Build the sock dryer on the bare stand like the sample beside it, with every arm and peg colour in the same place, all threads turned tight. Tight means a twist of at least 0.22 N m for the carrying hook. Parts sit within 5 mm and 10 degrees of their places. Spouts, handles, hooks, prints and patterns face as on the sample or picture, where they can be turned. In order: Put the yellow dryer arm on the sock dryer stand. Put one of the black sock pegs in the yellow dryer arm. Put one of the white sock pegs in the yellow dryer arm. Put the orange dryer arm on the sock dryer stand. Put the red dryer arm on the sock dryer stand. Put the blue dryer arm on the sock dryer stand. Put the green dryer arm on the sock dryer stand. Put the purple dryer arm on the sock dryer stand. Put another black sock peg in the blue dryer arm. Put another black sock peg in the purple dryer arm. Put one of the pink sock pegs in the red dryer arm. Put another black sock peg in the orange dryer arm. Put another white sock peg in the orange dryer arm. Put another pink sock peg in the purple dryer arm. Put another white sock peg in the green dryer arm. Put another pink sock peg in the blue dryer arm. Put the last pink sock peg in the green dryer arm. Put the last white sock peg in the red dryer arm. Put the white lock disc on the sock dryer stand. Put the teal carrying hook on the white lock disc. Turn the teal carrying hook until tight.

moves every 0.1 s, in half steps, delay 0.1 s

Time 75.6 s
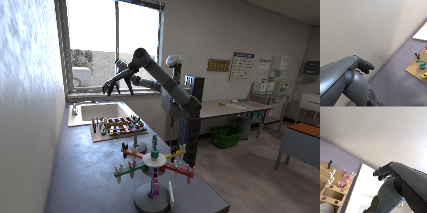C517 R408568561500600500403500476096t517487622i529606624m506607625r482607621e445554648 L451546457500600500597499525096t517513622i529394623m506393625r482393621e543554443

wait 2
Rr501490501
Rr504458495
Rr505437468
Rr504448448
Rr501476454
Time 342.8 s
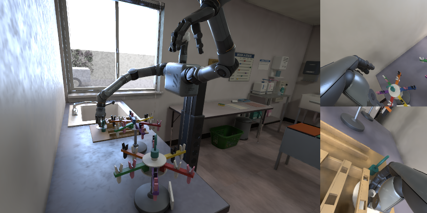C517 R396627533500600501513501401018t517527624i525561625m506561625r487540566e442534612 L524490396501600500590499544096t517513622i529394623m506393625r482393621e586503456

Rt501515496i499493498m500495498
Rt501515496i499491497m500493497r500500497
R500498500r500500497
R496496497
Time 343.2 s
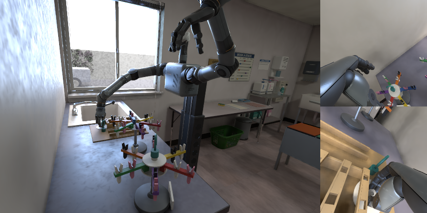C517 R396627533500600501513501401015t517529624i525560625m506561625r487540563e442534612 L524490396501600500590499544096t517513622i529394623m506393625r482393621e586503456

R481486489t502515496r500500497
R467474483
R472450485500498500500
R487422491500496500500r500501498e490456503
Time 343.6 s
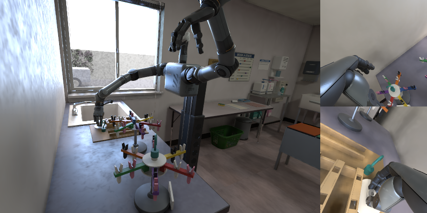C517 R392624531500600501513501401015t516529624i525560625m506561625r487540559e442535609 L524490396501600500590499544096t517513622i529394623m506393625r482393621e586503456

R499398494500494500500e488434520
R510386493500494500500e489430528
R519382488500494500500t503516495r500501499e495428525
R527382477500492500500t503518495i499490497m500492497
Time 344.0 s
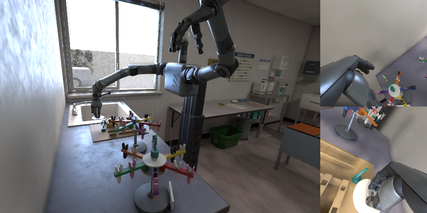C517 R391604529500600501517501401015t516529624i525560625m506561625r487541558e440523612 L524490396501600501590499544096t517513622i529394623m506393625r482393621e586503456

R541392466502492499500t503519494m500491496r500501499
R553408455502494499500t503520493i499489496r500501499
R569424442500494500500m500490496e507448487
R582444436500492500500e509456478
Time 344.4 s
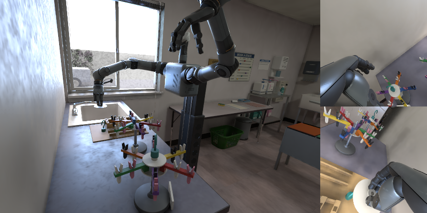C517 R400580522499600501522501402014t517530623i525560625m506561625r486542557e440509614 L524490396501600500590499544096t517513622i529394623m506393625r482393621e586503456

R588460430499492498500e510466468
R592472426499492498500e511474461
R593484423500494500500e513478451
R591492424500494500500e516484447
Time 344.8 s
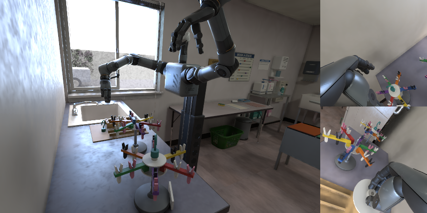C517 R419570506500600501528501404014t517530623i525560625m506561625r486543556e443501607 L525490396501600500590499544096t517513622i529394623m506393625r482393621e586503456

R594498425499492498500e517490442
R596500424499492498500e522492437
R594504425498494501500e526494433
R592506426498494501500e531500433
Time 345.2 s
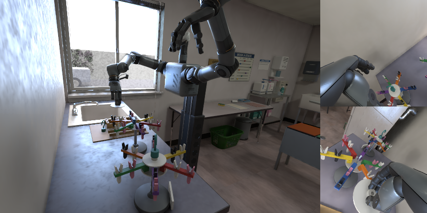C517 R440569489500600501533501406014t517530623i525560625m506561625r486543556e447498594 L524490396501600500590499544096t517513622i529394623m506393625r482393621e586503456

R589504428500494500500e535504433
R584504432500494500500e537506436
R574502442498494501500e534506444
R560504451497496499500e531510455
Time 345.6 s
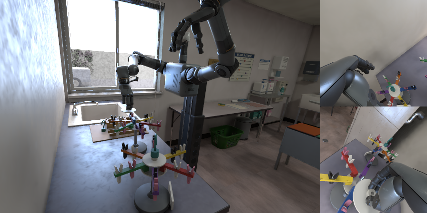C517 R459570473500600502537502407014t517530623i525560625m506561625r486543556e455499579 L525490396501600500590499544096t517513622i529394623m506393625r482393621e586503456

R542512467497496499500e524510468
R523520484e514510479
R508514494e504510491
hold
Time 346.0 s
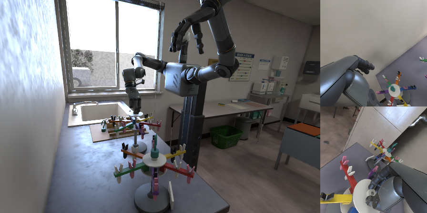C517 R469573465500600501540501408014t517530623i525560625m506561625r486543556e460501571 L525490396501600501590499544096t517513622i529394623m506393625r482393621e586503456

hold
hold
R501502502497500499500
R502506504496500497500
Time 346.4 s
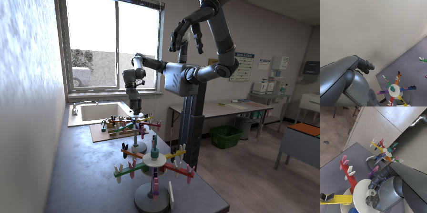C517 R469573465500600500540501408014t517530623i525560625m506561625r486543556e460502571 L524490396501600500590499544096t517513622i529394623m506393625r482393621e586503456

R502510504
R501510502
R500510500
R500508500
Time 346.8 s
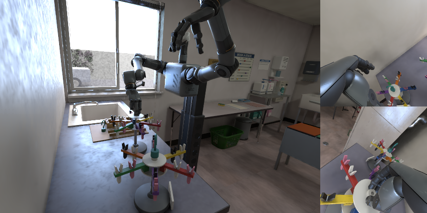C517 R470575465501600499540499408014t517530623i525560625m506561625r486543556e459502572 L524490396501600500590499544096t517513622i529394623m506393625r482393621e586503456

L502500499
hold
L499498503
hold
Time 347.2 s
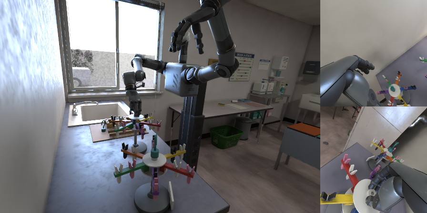C517 R470576465501600499540499408014t517530623i525560625m506561625r486543556e459503572 L525490396501600501590499544096t517513622i529394623m506393625r482393621e586503456

R498500501
R498506501 L500500500
R500512500498502501500
R500518500
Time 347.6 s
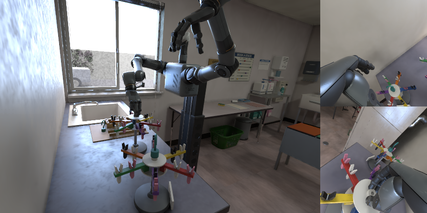C517 R470577465501600499540499408014t517530623i525560625m506561625r486543556e459504572 L524490396501600500590499544096t517513622i529394623m506393625r482393621e586503456

R501522502
R500520500
R500516500
R500510500
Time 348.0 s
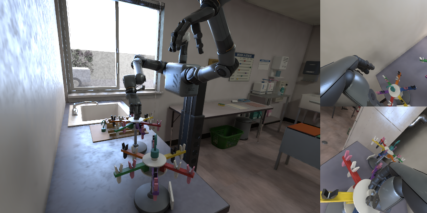C517 R470581465500600498539498408014t517530623i525560625m506561625r486543556e459505571 L524490396501600500590499544096t517513622i529394623m506393625r482393621e586503456

R500506500
hold
hold
hold
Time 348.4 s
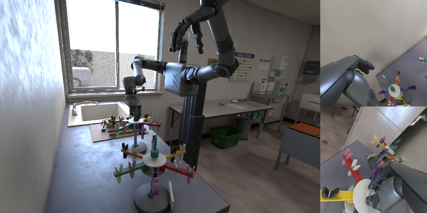C517 R470583465500600498539498408015t517530623i525560625m506561625r486543556e459506571 L524490396501600500590499544096t517513622i529394623m506393625r482393621e586503456

R500502500t501510498i500494499m500495498
Rt500499500i500499500m500499500
Ri500501500m500501500
R499500503t500499500i500502500m500502500
R499498503t500499500i500502500m500503500
R500494500t500498500i500503500m500503500
R500476500t500492499i501510499m500509499r500499504
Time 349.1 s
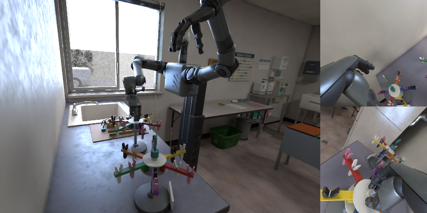C517 R470583465500600498539498408019t517527624i525563625m506563625r486543556e459506571 L524490396501600501590499544096t517513622i529394623m506393625r482393621e586503456

R500456500t500493500m500508500r500499505e502474504
R500448500t500496500m500506500r500500506e503470505
R500452500i500502500r500499505e503474505
R500470500t500501500r500499505e502484504
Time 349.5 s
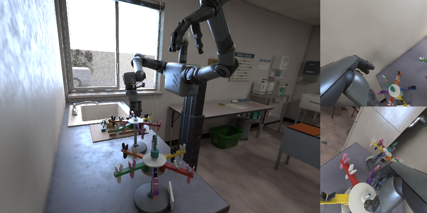C517 R470575465500600498539498408035t517520623i526572624m506572625r487542561e459502572 L524490396501600501590499544096t517513622i529394623m506393625r482393621e586503456

R500488500r500498504e501494502
Re500500500
hold
hold
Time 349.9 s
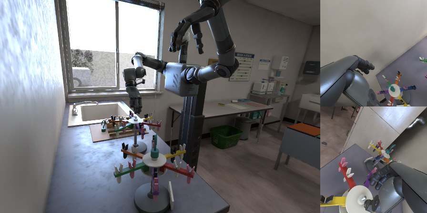C517 R470571465500600498539498408034t517521623i526572625m506572625r487540566e460500573 L524490396501600501590499544096t517513622i529394623m506393625r482393621e586503456

L501502502
Re499506503 L501508502e500510500
Re499510503 L500516500e501514502
R498498501e500512504 L500522500e501520502
